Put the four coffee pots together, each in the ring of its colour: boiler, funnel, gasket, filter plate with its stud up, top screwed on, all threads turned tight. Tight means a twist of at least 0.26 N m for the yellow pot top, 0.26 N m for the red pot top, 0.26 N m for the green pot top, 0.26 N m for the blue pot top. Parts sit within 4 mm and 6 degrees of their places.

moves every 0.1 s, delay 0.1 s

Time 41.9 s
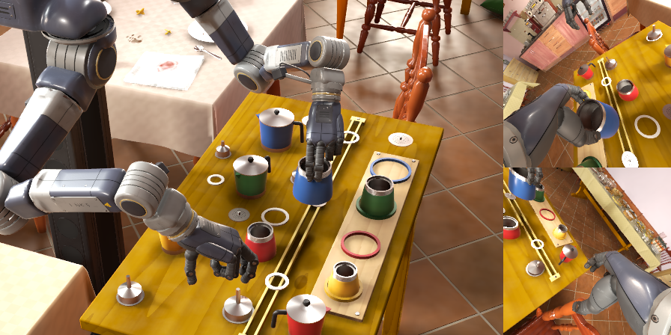C536 R483731495500600500599500513074t515502625i524591625m506591625r490540566l478539559e389705514 L534740590500600500510500600063t515492624i524414625m506414625r490458556l478458551e501727671

L544497547500493500500
L544497547501493500500
L544498547501493500500
L544497547500493500500
L544498547500493500500
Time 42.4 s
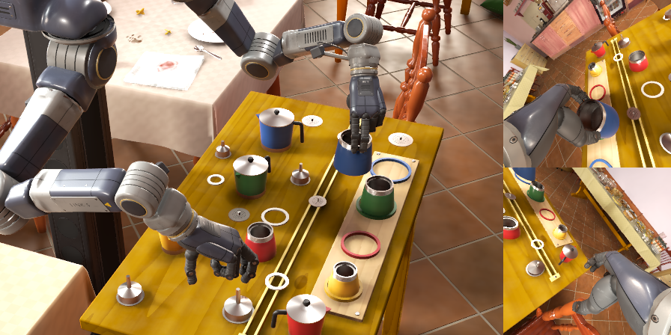C536 R483731495500600500599500513074t515502625i524591625m506591625r490540566l478539559e389706514 L558740616500600501497499600063t515492624i524414625m506414625r490458556l478458551e505723680

L543501546500493499500
L541511544500493499500
L537522539500493500500
L523536525501493500500
L509544511501493499500e491508500
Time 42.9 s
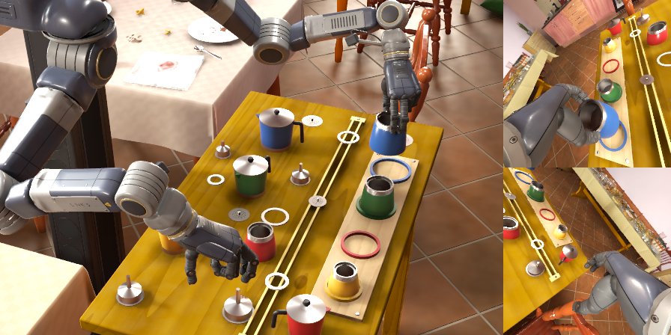C536 R483731495500600500599500513074t515502625i524591625m506591625r490540566l478539559e389706514 L581745639499600500484500599063t515492624i524414625m506414625r490458556l478458551e511716686

L501539502500494499500e489511499
L499525500500496499500
L498511500
hold
L499499500500499500500
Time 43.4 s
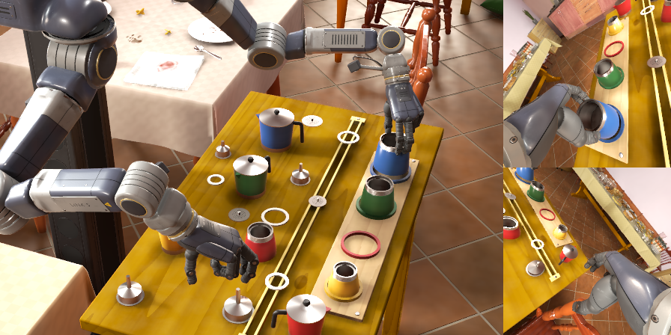C536 R483731495500600500599500513074t515502625i524591625m506591625r490540566l478539559e389706514 L584761642500600500475500597063t515492624i524414625m506414625r490458556l478458551e507720685

hold
hold
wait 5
L499499500
L499500500502500499500
L499501499503500499500
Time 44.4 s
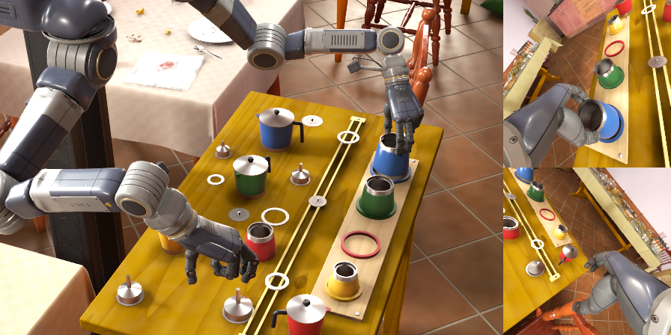C536 R483731495500600500599500513074t515502625i524591625m506591625r490540566l478539559e389706514 L584762642500600500474499597063t515492624i524414625m506414625r490458556l478458551e507720685

L499501499504500499500
L499501499504501499500
L499502499
L500503500501500500500
L500502500
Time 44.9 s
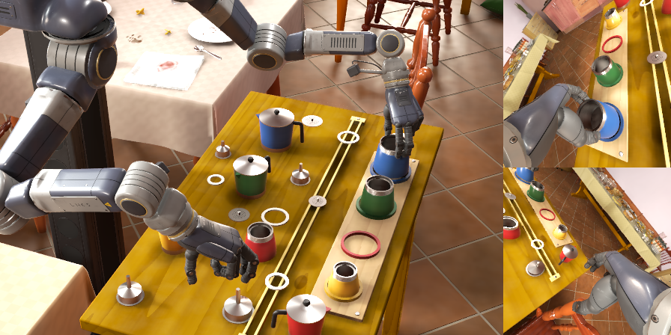C536 R483731495500600500599500513074t515502625i524591625m506591625r490540566l478539559e389706514 L584763641501600506475494597063t515492624i524414625m506414625r490458556l478458551e507720685

L499501499
L499502500498500500500
L498503502497500499500
L498503504497500499500
L499503505496500499500
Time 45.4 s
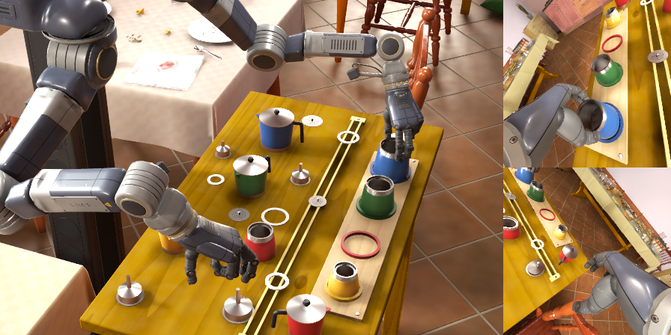C536 R483731495500600500599500513074t515502625i524591625m506591625r490540566l478539559e389706514 L584765641501600505475496597063t515492624i524414625m506414625r490458556l478458551e506721684

L499502504
hold
L498501501500500500500
hold
L499499501
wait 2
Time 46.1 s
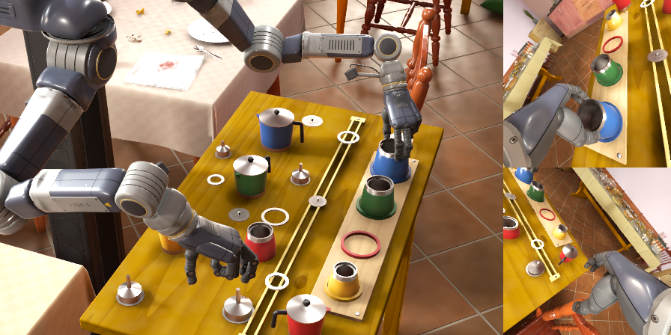C536 R483731495500600500599500513074t515502625i524591625m506591625r490540566l478539559e389706514 L584766642502600501475499597063t515492624i524414625m506414625r490458556l478458551e505722685

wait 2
Lt501483499i499509500m500508499
Lt500499500i500501500m500501500
Lt500501500i500498500m500499500
Lt500502500i500497500m500497500
Lt500503500i500496500m500496500
Lt500509500i500493500m500492500r500501502l500501501
Li500493500m500492500r500503503l500500503
Lt500505500i500497500m500497500r500501506l500501504
Lr500501504l501503504
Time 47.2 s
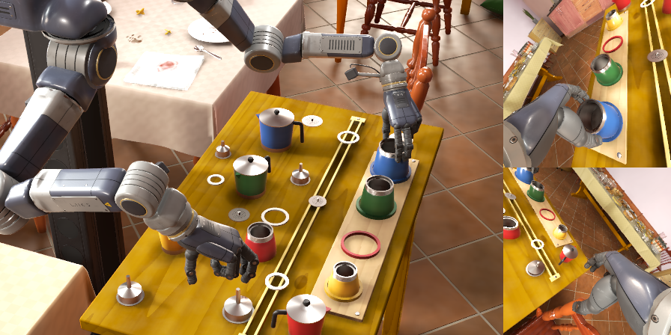C536 R483731495500600500599500513074t515502625i524591625m506591625r490540566l478539559e389706514 L584766642502600501475499597081t515501624i524405625m506405626r490459558l478459552e505722685

Lt500499500r500500503l501502505
L499496500t500499500r500500502
L499489500499500501500t500499500r500500502
L500484501499500502500r500500502l500500502
L500484501r500500502
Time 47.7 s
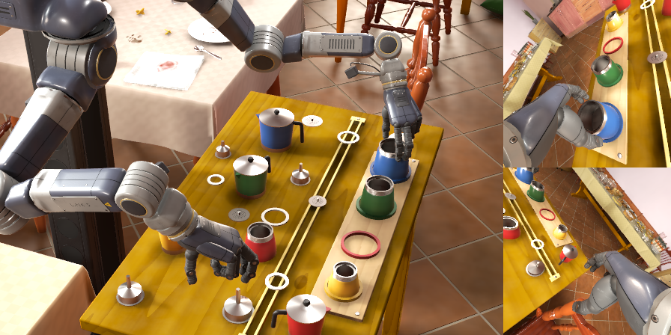C536 R483731495500600500599500513074t515502625i524591625m506591625r490540566l478539559e389706514 L584764642502600501475500597081t515501624i524405625m506405626r490460563l479461558e506721685

L499487500r500500502
Lr500500502
hold
hold
hold
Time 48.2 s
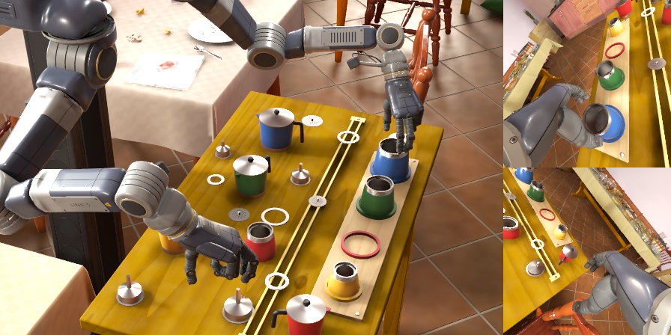C536 R483731495500600500599500513074t515502625i524591625m506591625r490540566l478539559e389706514 L584759642500600500475500597081t515501624i524405625m506405626r490460566l478461560e507720685

hold
hold
L499500500
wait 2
L499500501
L499499501
L500495501
L500491501
L499491501
L499492501
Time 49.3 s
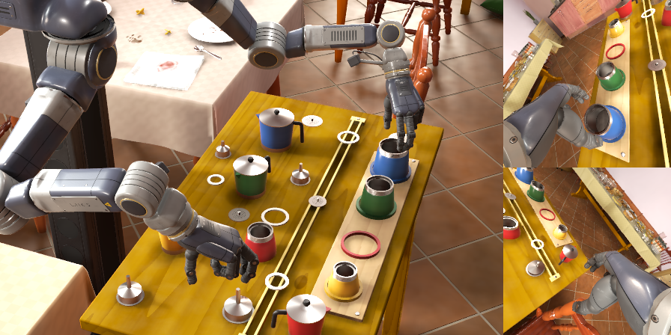C536 R483731495500600500599500513074t515502625i524591625m506591625r490540566l478539559e389706514 L584757642500600500475500597081t515501624i524405625m506405626r490460566l478461560e507720685

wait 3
L499499500
hold
hold
R498500500
hold
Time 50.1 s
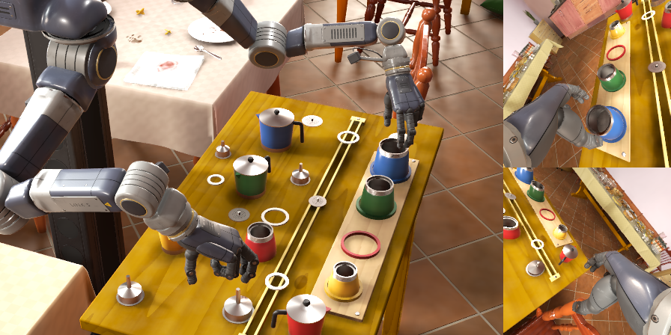C536 R483731495500600500599500513074t515502625i524591625m506591625r490540566l478539559e389706514 L584755642500600500475500597081t515501624i524405625m506405626r490460566l478461560e508719686

hold
R500499501
B500501500
B496507500
B490519500
B483532500
